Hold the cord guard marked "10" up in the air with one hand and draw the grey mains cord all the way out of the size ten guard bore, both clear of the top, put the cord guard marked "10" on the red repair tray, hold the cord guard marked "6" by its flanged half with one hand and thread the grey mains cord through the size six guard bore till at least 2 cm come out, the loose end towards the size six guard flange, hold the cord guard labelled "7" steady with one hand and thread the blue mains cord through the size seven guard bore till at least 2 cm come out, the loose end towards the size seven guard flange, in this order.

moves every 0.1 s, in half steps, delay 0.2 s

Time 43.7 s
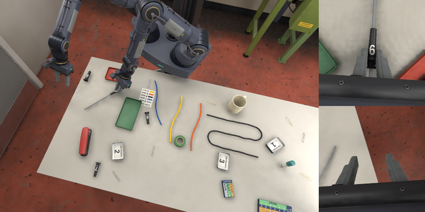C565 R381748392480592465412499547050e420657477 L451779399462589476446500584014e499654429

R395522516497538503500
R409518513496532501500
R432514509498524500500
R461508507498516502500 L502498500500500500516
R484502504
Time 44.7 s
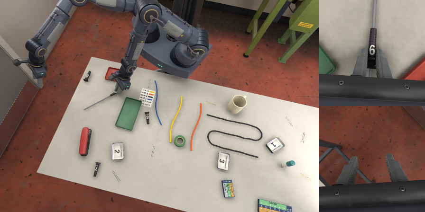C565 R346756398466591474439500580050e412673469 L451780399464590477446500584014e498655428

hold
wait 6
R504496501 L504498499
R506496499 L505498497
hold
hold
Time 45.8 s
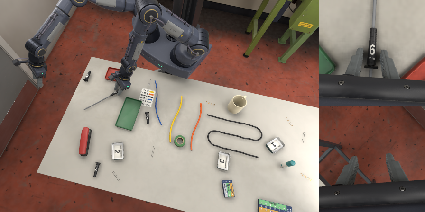C565 R346756398467591474439500580050e412673469 L451781399464590477446500584030e498655428

hold
R502498502 L502486502
L502470502500500500520
L505448505503496497500
L509434510510492490500
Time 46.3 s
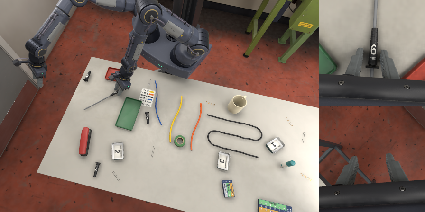C565 R346756397466591474439500580050e412673469 L451780398464590477446500584030e499654428

L510432516518484479500
L514434524524476470500
L514444525524476470500
L514450524520478473500
L512464516516484480500
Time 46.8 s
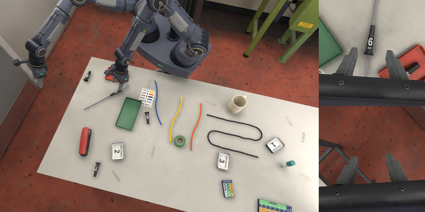C565 R346756398466591474439500580050e412673469 L453764402479597485437498578050e507646437

L509478510509490488500
L507490505505494493500
L503496503502498498500
hold
hold
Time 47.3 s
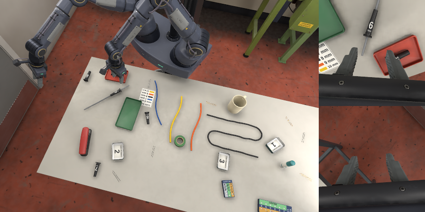C565 R346756398466591474439500580050e412673468 L455756405496600496427500568050e508645439

hold
B500499506
B500497516
B501495529
B501493540
B501491550
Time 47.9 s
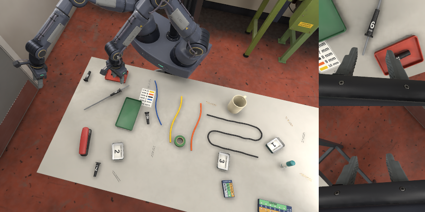C565 R347756394467591473438500578050e412673466 L456756404497600496426500567050e508645439

B502490558
B502488567
B502487572
B502486578
B502487577
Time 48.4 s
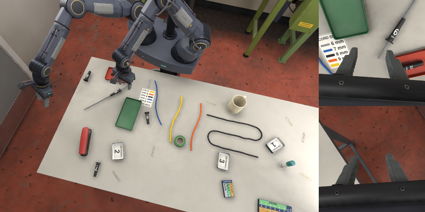C565 R363756362473591468424500565050e413673446 L468756393498600495414500551050e512645437

B502486580
B502486577
B502487575
B502488568
B502489561
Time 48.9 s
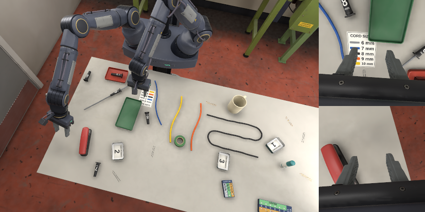C565 R401756319484591461407500537050e423673411 L491756381499600495402500522050e520645437

B502491553
B501493543
B501494532
L503498503 B500496520
hold
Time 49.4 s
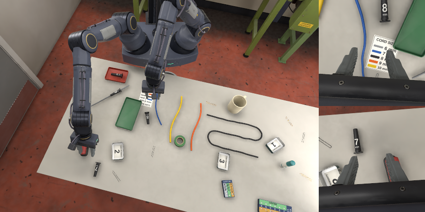C565 R431756298492591459402500518050e434673395 L507756377500600495400500502050e523645438

hold
hold
hold
R502508500500500500486 L502512508500504500476
R503522495 L504528516500508500500
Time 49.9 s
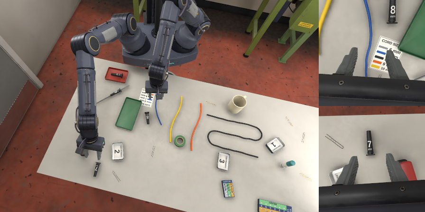C565 R435756296493591458401500516050e434673394 L509755377500600495400500499050e524645438

R504542491 L506548525500512500500
R505556487 L505562532500516502500
R504562483500498500500 L504566526500516502500
R504560481 L504562518500510500500
R502554483 L503554512498506500500
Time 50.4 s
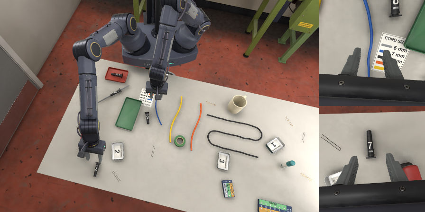C565 R435765294494591459401500516050e435679390 L509765382500600495400500508032e523647435

R501546485 L501546506
R499534488 L502538502
R500522492 L502528500
R500510498 L502514500500500500500
hold
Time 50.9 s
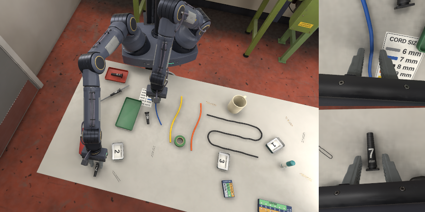C565 R435779289494591459401500515036e438694385 L510781384499600495401500514026e520655426

R500496502
R502496502498500502464 L500500502500500500474
R502498502
R502498502500500500500
R500498502
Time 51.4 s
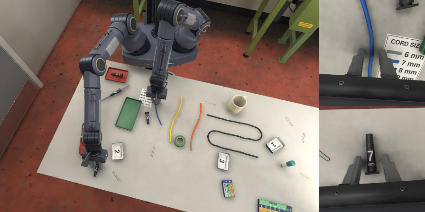C565 R435780288493591458401500515036e438694385 L509782384499600495401500514026e520656426

hold
hold
hold
hold
R503486503 L503484503
R503470503 L503464503
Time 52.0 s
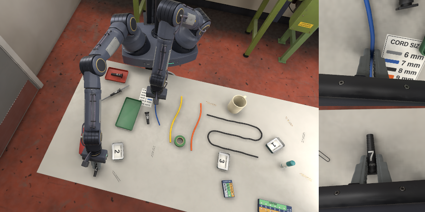C565 R435780288494591458401500515015e438695384 L509782384499600495401500514006e520656426

R504446507500498500500 L502436502500502500500
R506432517500492500500 L504412499500508500500
R515424538500482500500 L509404494498522502500
R524430560500470500500 L515410486498538502500e553456525
R531440579500460500500 L518432481498550502500e555468506
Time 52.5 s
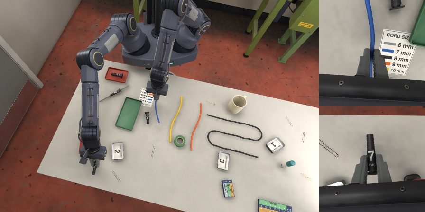C565 R436769290495591458401500511015e437687387 L510767383499600495402500518006e524648432

R533456591502454500500 L520458481499556504500e555482487
R536462594502452500500 L520472479499560504500e557490479
R536462596502452500500 L522474479497560505500
R536460594500452498500 L520474481497558505500
R536460594500452498500e453468564 L520474481499556504500
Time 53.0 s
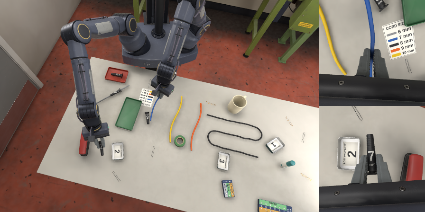C565 R445755315513591460405499469015e423663406 L515752377492600496426497567006e542639432

R535462597502452500500e459474563 L520474481499558504500
R535462597502452500500 L520474481497558505500
R535462597502452500500 L523474482497558505500
R535460599500452500500 L523474482497558505500
R535462599502452500500 L522474481497558503500
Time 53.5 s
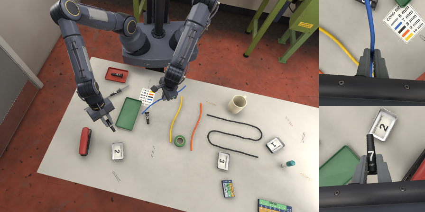C565 R454744340528591469427499432015e414654423 L520745372487599500471496596006e556639428

R535462599502452498500 L522476481498558502500
R533462597502452498500 L520476481499558504500
R532462595500454500500 L523476482499558504500e523510484
R531464589500456500500 L525474482497560505500
R526470576502462498500e506482542 L519474483497558505500
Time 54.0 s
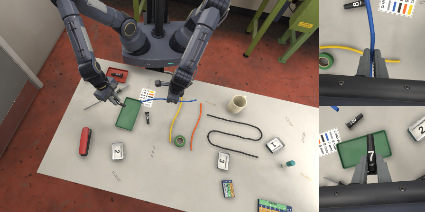C565 R461736363538591482459500409015e413648437 L525740366485599506520497598006e563641424

R519478555502472498500e502490528 L495476489499550504500
R510484537502482500500e504492518 L474480494498540502500
R504490519e502496508 L463486500498524500500
L464494506
L479498507500502500500
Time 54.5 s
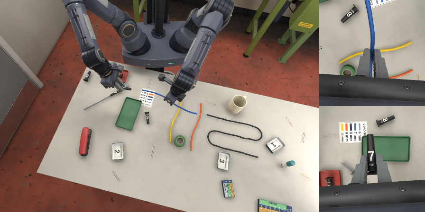C565 R466730378541591494484500401015e416642447 L523734363486598511561500579006e565644420

L493498504
hold
hold
L501500504500498502500
L497500503
L493500504500496502500
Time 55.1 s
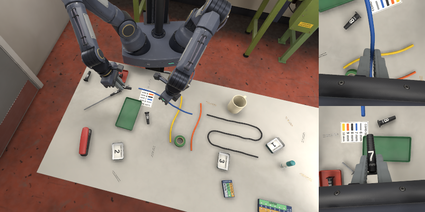C565 R466730378542591494484501401015e416642447 L520733363486598511562500578006e564645420

L489502505500494502500
L489502507502494502500
L489502507503494503500
L493502504501494504500
L495502503500496502500
